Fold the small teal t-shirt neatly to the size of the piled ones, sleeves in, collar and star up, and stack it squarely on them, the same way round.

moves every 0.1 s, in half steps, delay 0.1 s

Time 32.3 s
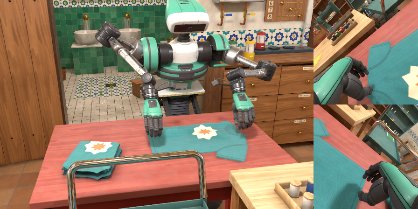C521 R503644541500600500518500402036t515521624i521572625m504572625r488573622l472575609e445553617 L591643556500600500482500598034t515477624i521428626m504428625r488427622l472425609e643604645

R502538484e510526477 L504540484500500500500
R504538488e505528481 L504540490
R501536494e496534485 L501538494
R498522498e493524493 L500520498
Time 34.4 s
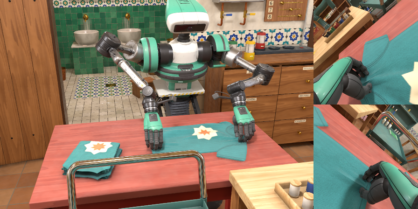C521 R503655538500600500518500402019t516534622i521567624m504569624r488568622l472570609e445562612 L592655553500600500482500598018t516466622i521434624m504431624r488432622l473430609e642609645

Rt500506499i500495499m500496500r500496500l500496500 Lt500494499r500504500l500504500
Rt499499501i500498500r500495500l500495500 Lt499500501i500502500r500504500l500504500
Rt499495502i500500501l500496500 Lt499505503m500501501r500504500l500504500
Rt499495502m500499501r500497500l500497500 Li500500501m500501501r500503500l500503500
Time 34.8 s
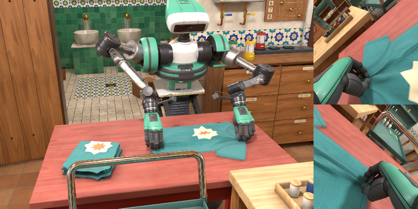C521 R503655538500600500518500402007t516541621i521562624m504564624r488563622l472565609e445562612 L592655554500600500482500598005t516457620i520439623m504436623r488437622l473434609e642609645

Rt499495502r500498500l500498500 Lt500504502l500502500
Rt500498501m500499500r500498500l500498500 Lt500501500i500501500m500502500r500502500l500502500
Rt500503500i500498500m500498500r500498500l500498500 Lt500498500i500502500m500502500r500502500l500502500
Rt501506498i500497499m500497499 Lt500495499i500503500m500503500r500502500l500502500
Rt501512496i499493498m500496499r500498500l500498500 Lt501489496i500507498m500504499
